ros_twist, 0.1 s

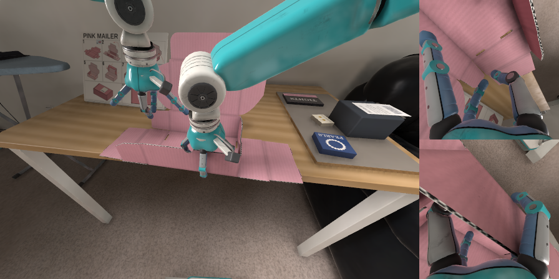R 428 17 755, 22 -3 -97, 13 99 0, 93, tips 0 -54 123, 55 0 123, 0 52 123, -54 0 123. L 502 175 846, 11 14 -98, -99 -2 -11, 11, tips 0 13 124, 95 0 110, 0 -11 123, -96 0 108. Base. Head 2 40. Camera 160 2 1033, 77 3 -64, 4 -100 0

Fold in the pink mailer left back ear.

right_twist: {linear: {x: 0.000, y: 0.000, z: 0.000}, angular: {x: 0.00, y: 0.00, z: 0.00}}
right_gripper: {position: 0.101}
right_thumb: {thumb_x: 0.000, thumb_y: 0.000, thumb_z: 0.000}
right_index: {index_x: 0.000, index_y: 0.000, index_z: 0.000}
right_middle: {middle_x: 0.000, middle_y: 0.000, middle_z: 0.000}
right_ring: {ring_x: 0.000, ring_y: 0.000, ring_z: 0.000}
left_twist: {linear: {x: 0.016, y: 0.220, z: 0.052}, angular: {x: -0.01, y: -0.02, z: -0.02}}
left_gripper: {position: 0.009}
left_thumb: {thumb_x: 0.000, thumb_y: 0.000, thumb_z: 0.000}
left_index: {index_x: 0.000, index_y: 0.000, index_z: 0.000}
left_middle: {middle_x: 0.000, middle_y: 0.000, middle_z: 0.000}
left_ring: {ring_x: 0.000, ring_y: 0.000, ring_z: 0.000}
cmd_vel: {linear: {x: 0.000, y: 0.000}, angular: {z: 0.00}}
head: {pan: 0.00, tilt: 0.00}
